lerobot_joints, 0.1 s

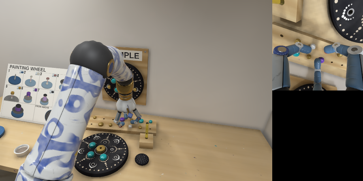R joints 8 33 19 92 -13 50 -82, 586 56 860, 12 2 -99, -13 99 0, 34, tips 0 -25 132, 22 13 132, -21 12 132. Torso joints 434. Base. Camera -44 -263 1377, 82 36 -44, 41 -91 1
{"j1.pos": 7.5, "j2.pos": 33.4, "j3.pos": 18.6, "j4.pos": 91.6, "j5.pos": -13.0, "j6.pos": 50.2, "j7.pos": -81.9, "grip.pos": 24, "thumb_x.pos": 0.0, "thumb_y.pos": -24.8, "thumb_z.pos": 132.3, "index_x.pos": 21.9, "index_y.pos": 12.6, "index_z.pos": 132.3, "middle_x.pos": -21.3, "middle_y.pos": 12.2, "middle_z.pos": 132.2, "t1.pos": 433.7, "forward.pos": 0.0, "left.pos": 0.0, "turn_left.pos": 0.0}

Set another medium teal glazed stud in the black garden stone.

{"j1.pos": 5.7, "j2.pos": 44.8, "j3.pos": 15.7, "j4.pos": 72.5, "j5.pos": -12.7, "j6.pos": 61.9, "j7.pos": -78.3, "grip.pos": 24, "thumb_x.pos": 0.0, "thumb_y.pos": -24.5, "thumb_z.pos": 132.2, "index_x.pos": 22.0, "index_y.pos": 12.7, "index_z.pos": 132.2, "middle_x.pos": -21.6, "middle_y.pos": 11.9, "middle_z.pos": 132.3, "t1.pos": 433.7, "forward.pos": 0.0, "left.pos": 0.0, "turn_left.pos": 0.0}
